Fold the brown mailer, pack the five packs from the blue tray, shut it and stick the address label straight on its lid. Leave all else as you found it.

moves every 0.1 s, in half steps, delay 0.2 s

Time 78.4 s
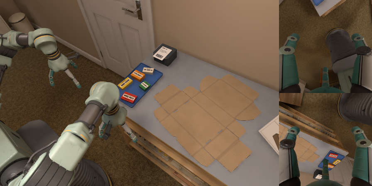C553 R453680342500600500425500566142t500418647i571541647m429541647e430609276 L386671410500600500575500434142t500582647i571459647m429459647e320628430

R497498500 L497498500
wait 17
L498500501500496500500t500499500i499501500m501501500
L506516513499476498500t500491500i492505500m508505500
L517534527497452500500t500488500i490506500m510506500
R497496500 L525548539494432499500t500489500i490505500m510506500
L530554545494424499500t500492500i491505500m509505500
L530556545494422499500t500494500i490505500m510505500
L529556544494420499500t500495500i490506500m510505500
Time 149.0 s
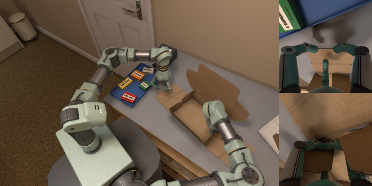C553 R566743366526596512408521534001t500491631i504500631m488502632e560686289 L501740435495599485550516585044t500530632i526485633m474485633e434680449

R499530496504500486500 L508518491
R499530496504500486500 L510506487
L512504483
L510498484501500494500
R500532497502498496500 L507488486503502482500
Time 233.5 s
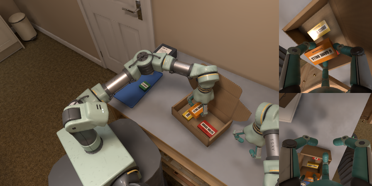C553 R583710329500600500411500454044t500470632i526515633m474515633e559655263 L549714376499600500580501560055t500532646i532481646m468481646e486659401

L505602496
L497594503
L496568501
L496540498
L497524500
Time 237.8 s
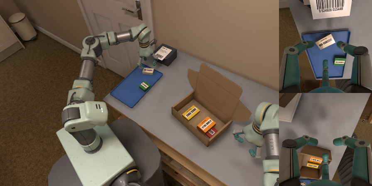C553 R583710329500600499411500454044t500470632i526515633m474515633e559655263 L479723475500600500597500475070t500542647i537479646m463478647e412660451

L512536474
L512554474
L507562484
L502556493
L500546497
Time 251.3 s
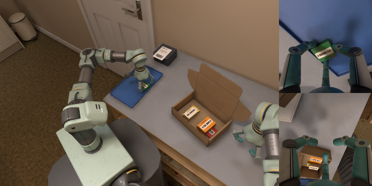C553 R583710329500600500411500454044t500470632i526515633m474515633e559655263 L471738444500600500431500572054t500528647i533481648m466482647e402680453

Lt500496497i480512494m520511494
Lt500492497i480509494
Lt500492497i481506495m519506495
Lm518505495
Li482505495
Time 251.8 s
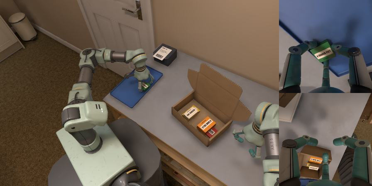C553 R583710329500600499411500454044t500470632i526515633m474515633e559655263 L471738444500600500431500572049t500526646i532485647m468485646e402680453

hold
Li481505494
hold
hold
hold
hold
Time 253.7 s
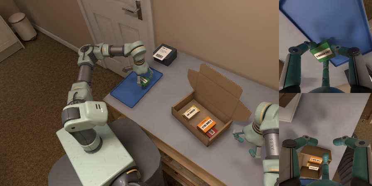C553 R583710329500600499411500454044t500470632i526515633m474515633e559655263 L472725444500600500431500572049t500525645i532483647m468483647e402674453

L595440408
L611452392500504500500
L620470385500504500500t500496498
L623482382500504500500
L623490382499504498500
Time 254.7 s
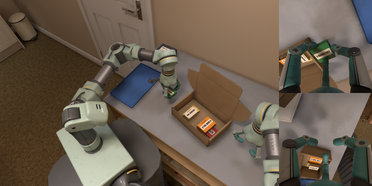C553 R583710329500600499411500454044t500470632i526515633m474515633e559655263 L513715406499600500434500575049t500525645i531483647m468483647e455668438

L621494383499504498500m520503494
L621494383499504498500
L621492383
L614500390500504497500
L582536421500502497500
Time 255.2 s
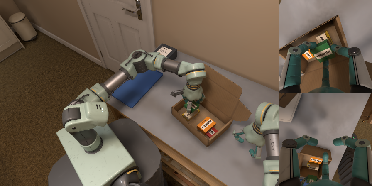C553 R583710329500600500411500454044t500470632i526515633m474515633e559655263 L541714380499600500436499577049t500525645i531483647m468483647e480665414

L542574457
L513578487
L498558501
L497532503
L496520501
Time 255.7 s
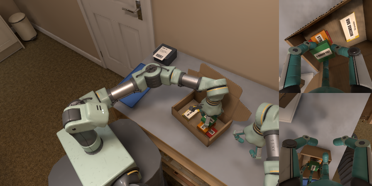C553 R583710329500600500411500454044t500470632i526515633m474515633e559654263 L551725370499600500437500578049t500525645i531483647m468483647e488672401

L496512498
hold
hold
L497498503
hold
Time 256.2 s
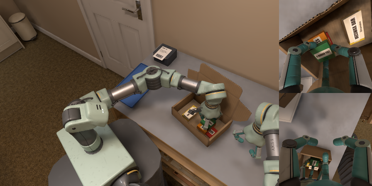C553 R583710329500600500411500454044t500470632i526515633m474515633e559654263 L551728370500600500437500578049t500525645i531483647m468483647e488674401

hold
hold
hold
L494498502
hold
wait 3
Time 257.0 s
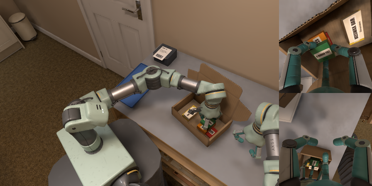C553 R583710329500600500411500454044t500470632i526515633m474515633e559655263 L551728370500600500437500578049t500525645i531483647m468482647e488674402

R496460501504490499500t500503500i495497500m504498500 Lt500499500i490502498m510502498
R497424503507478496500 L497496500t500499500i499500500m501500500
R497404505513460494500t500505500m504497500 L497494500t500501500i501499500m499499500
R496410508516446492500t500502500i498499499m502499499 L494484502t500503500i502499500m498498500
R499424514521434491500t500504498i496497497m504497497 L489442509t500504500i503498500m497498500
R502432524521430491500t500499500i498499499m501499499 L481400518502504499500t500513501i506496500m494496500
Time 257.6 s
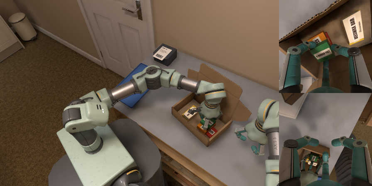C553 R583698330502600506421505439035t500474632i521513633m478513633e557649261 L551728370500600500437500578054t500526646i534482647m466481647e488674402

R505442537522428489500t500502499i496497498m504498498 L475388526505526496500t500517501i510494500m490494500
R504452546521432491500t500499501i500500501m500500501 L470408530508548494500t500515501i506496500m494495500
R504470539515450493500t500503499i497498499m504498499 L475444523506546495500t500509500i502498499m499498500e484466521
R501484523t500500501i503502502m498501502 Le489486512
hold
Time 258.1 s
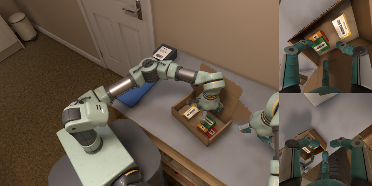C553 R584687337502598521458520412029t500476632i518510631m481511631e556646261 L547711375503600503452499588078t500545647i542477647m458476647e484661407

hold
R497496500502500499500
hold
hold
hold
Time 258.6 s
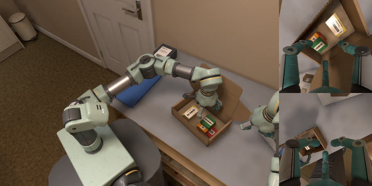C553 R585687338502597523462522410032t500476632i521512633m479512632e556646262 L547710375503600503457499590078t500546647i541477646m459476647e484661407

R502496522506478498500 L486482514505526496500t500492500i493504500m507504500
R506494542513454494500 L475468529509552492500t500488500i490506500m510506500
R509494560519436492500 L463458544512572490500t500488500i490506500m511506500
R511496569522432489500 L457458549512580490500t500488500i490506500m511507500
R514498579521438491500 L456460550512582490500t500488500i490506500m511507499
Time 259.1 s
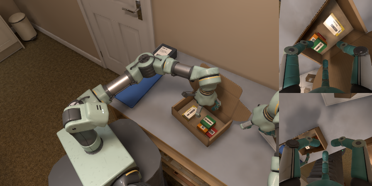C553 R586686343499596528480527406032t500476632i521512633m479512632e557647265 L544706379507600506477496597059t500536647i533481647m467481647e480657412

R515502584518448493500 L456462550512582490500t500495500i490505500m505503499
R510500565512464495500 L456464550512582490500t500495500i496502500m505503500
L455464553512582490500t500499500m501500500
L455462553512582490500t500495498i497502498m505503498
R497496503 L454460551512582490500t500499500i498501500m502501500
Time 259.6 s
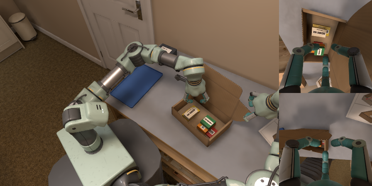C553 R589687357492593537513537408032t500476632i521512633m479512632e558649277 L537700388518598507528488595037t500526647i523487647m476487647e467651424

L454462551512582490500t500496499i495503499m505503499
L455464553512582490500t500493498i491505497m508505497e430496550
L457464554512582490500t500501501i500500501m500500501e430502548
L460464555512582490500
L462464555512582490500i505497502m495497502
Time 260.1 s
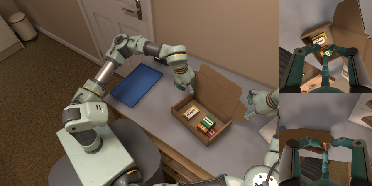C553 R589687358492592537514538409032t500476632i521512633m479512632e558649277 L528692400529596502577476559022t500519645i516491644m484491644e452649435

L468464558512582490500t500502500
L480466564512582490500
L494470568513582487500
L511478566514582488500
L528486565512580490500
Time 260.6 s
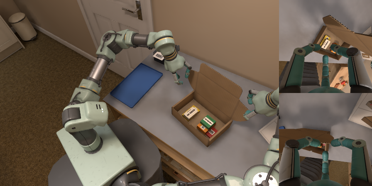C553 R589687358492592537514538409032t500476632i521512633m479512632e558649277 L523686411533594493594467511032t500524646i521488647m479488647e440648442

L555492569511566491500
L575498571508548494500
L562500555
L536500530503512497500
hold
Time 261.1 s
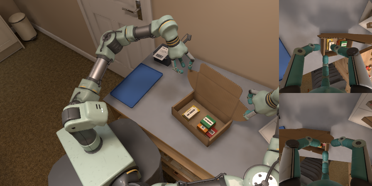C553 R589687358492592537514538409032t500476632i521512633m479512632e558649277 L532684425533593483586463466033t500524646i521488647m479488647e446648439

hold
hold
hold
hold
hold
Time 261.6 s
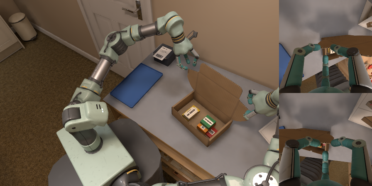C553 R588686358492592537514538409032t500476632i521512633m479512632e558649277 L535684427533593483585463462033t500524646i521488647m479488647e448648438

R499498498 L500498497
R497498497
hold
hold
hold
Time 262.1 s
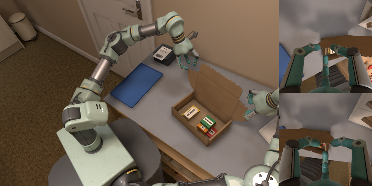C553 R589687358492592537514538409032t500476632i521512633m479512632e558649277 L536684427533593483585463462033t500524646i521488647m479488647e448648438

R491522505500504500500t500505500i496498500m504498500 L501522494t500496500i497502500m503502500
R485546510500508503500 L504546492i496502500m504502500
R482560513t500505500i495497500m504498500 L504560486t500496500i496502500m504502500
R482554510t500504500i495497500m504498500 L503554487t500495500i496503500m504502500
R487536506i496497500m504498500 L501534489499500498500i496503500m504502500
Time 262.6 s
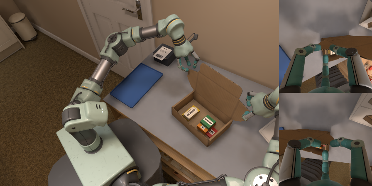C553 R587693359492592537511538408024t500480632i518510633m482510633e559653276 L537690426533593483585463462026t500520646i518489647m482490647e448652439

Rt500503500i495497500m504498500 L496516493t500496500i496503500m504502500
R493504498t500503500i495497500m504497500 Lt500495500i495502500m504503500
Rt500504500i495497500m504497500 Li495502500m504503500
Rt500504500i495497500m504497500 L496498498t500495500i495502500m504503500
R496498498t500504500i495497500m505498500 Lt500495500i495503500m505502500
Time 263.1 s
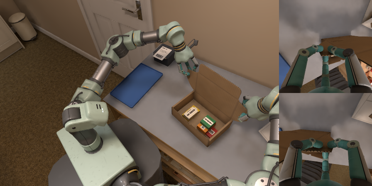C553 R586697360492592537511538408012t500485633i511506633m487507633e560656275 L537694424534592483585462463012t500513646i512493647m487493647e448655440

Rt500504500i495497499m505498500 L496498498t500495500i495503500m505503500
Rt500505500i499500499m501500500 Lt500495500i495503500m501500500
R496496498t500505500 L495498497t500495500i497502500m500500499
R495498497500502500500t500506499 L495500497498496501500t500494497i492504495m509505495
R493498498499514506500t500504499i499500499m501499499 L496500495494486502500t500485490i480511485m523513485
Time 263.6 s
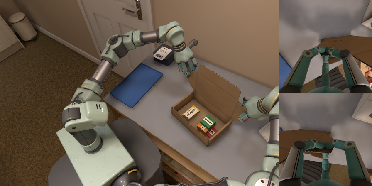C553 R586697359492592537511538408004t500490634i508504633m490506634e560656275 L536694424534592482585462463004t500508647i507496648m489494648e448655440

R493498498499528511500t500506494i490495493m510494492 L495500494490472506500t500476482i470517472m533519473
R490500498497538515500t500511490i484491486m517490486 L495498494485462507500t500474480i468518469m534520469
R490498498497542518500t500511490i483491486m517489485 L494498492485456507500t500475482
R490498498497544518500t500511491m517489486 L494498492482456507500i469518470m533520470
R489498499497544518500t500512490i483491485m518488484 L495498491482456507500m532520471
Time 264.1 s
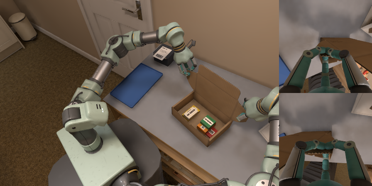C553 R585698359492592538491537407001t500493632i506502631m491506632e560656274 L536695423534592482591463482000t500506645i506497646m492494646e447655440

R489498499497544518500t500514489i481491483m520487482 L495500491482456507500
R487500500497544518500t500515487i479490480m522486479 L495500488482454507500
R483500498497544518500t500516487m522485479 L493500485481454508500m531521471
R479500497498544520500 L489500481481456508500
R475500495498544520500t500515487i479490479 L486502477480456507500
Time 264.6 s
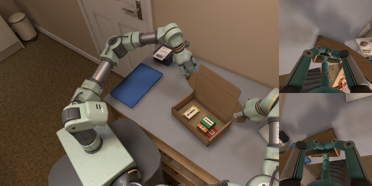C553 R583698358491592538456531416000t500494632i506502631m491508632e560657272 L535695422535592482593469519000t500506645i507499646m494493646e446657441

R472502495499542521500 L484502474480456507500
R469502494499542521500 L485502473480456507500
R469502494498542523500 L484502472478456508500
R465502495499542524500 L484502469477458506500
R461502496499542524500 L483504464477458506500
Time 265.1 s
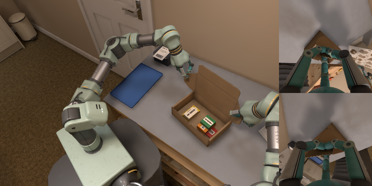C553 R578698357490591540429522433000t500493632i506502631m491507633e560659268 L532695418536591480583478550000t500506645i507500646m495493646e444659443

R455504499501542526500 L487504459474458506500
R452504501501540526500m521484478 L488504455474460506500
R451504510501540526500 L496506454474460506500m530522471
R452504517499538527500 L500506453474460506500
R454504523499538527500 L507506455472460507500m531523469
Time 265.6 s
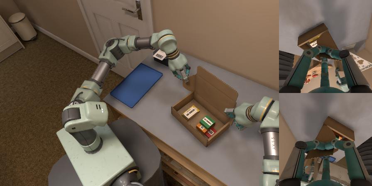C553 R572699356488589544411510456001t500493631i506501631m491508633e560662264 L530696411539589477567490573000t500506645i507500646m493492647e442663444

R459504526499536527500i480490480m522482475 L511506457472464507500
R468504521501526520500m524484475 L510506465480474507500m533523468
Lt500476483m534523467
R488500507 Li469517471m535524466
R491500505500498503500
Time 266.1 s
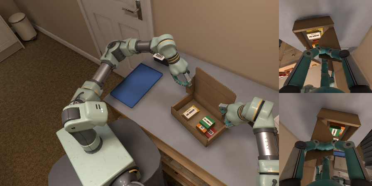C553 R566700360485587546403496478002t500493631i505502631m488508636e561664265 L531697406541588474547504588000t500505645i505497645m490491649e444666444

hold
hold
hold
hold
R486504502510500487500 L496506485505508488500
R476512496519502476500 L488512479513510478500
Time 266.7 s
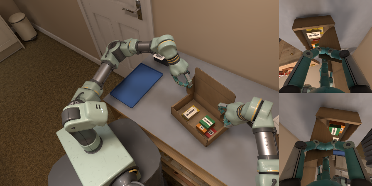C553 R565700360485587546403495478002t500493631i505502631m488508636e561664265 L531697405541588474546504588000t500505644i505497645m490491649e444666444

R463524487524502470500 L477522472517510473500
R452536477524500470500 L470530467517508473500
R450548474523498471500 L468536464515506474500
R451556473521496472500 L468542464516506476500
R455562475521496472500 L467544467516506476500
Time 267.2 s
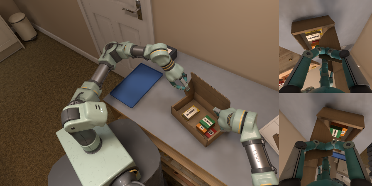C553 R560704357502581558403516482001t500493630i505502630m487506636e559670254 L527701402553583483548487587000t500505644i504496645m490491649e438670447

R461564475519496473500 L469546469515506477500
R470550483513496481500 L470548473515504477500
R482532491 L474548478513504478500
L480534483509504482500
R494506499502498499500
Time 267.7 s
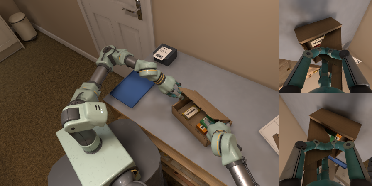C553 R554714353514573567407533484001t500494630i505503630m487505636e557677244 L521711397567574493544468584000t500505644i504497645m490491649e432678449

hold
hold
R497496503
hold
R498496501t500511493i484491486m524489479
R500496497t500494506i501501503m508498497
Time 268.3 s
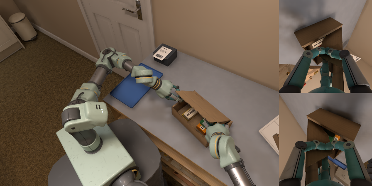C553 R554715353514573567407534484001t500494630i505503630m487505636e557678244 L520712396569572493544466583000t500505644i504497645m489493649e431680450

R502496493t500470515i522513512m483512509
R504496492t500465516i532519514m474518510
R505498491t500463512i533519513m470521509
R505498491t500472502m482512504
R502494490t500480499i509505502m493504501
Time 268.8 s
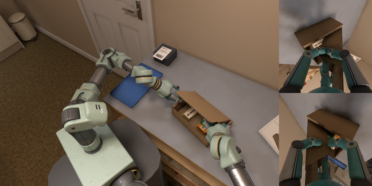C553 R555714352514572567407534483048t500467645i526515643m471516645e556678242 L520713396569572493544466583000t500505644i504497645m489493649e431680450

R495490488t500497498e498488491
R488478473t500505500i503501500m501499500
R481458446t500508501
R494448421t500505501
R522448404
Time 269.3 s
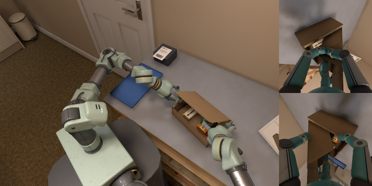C553 R554712347514572568407534483079t500451646i540523647m459524647e554676238 L520713396569572493544466583000t500505644i504497645m489493649e431680450

R540440417494498499500
R540414451486494502500
R528386487473490502500
R515370511466486503500
R496374532460484502500e538396614
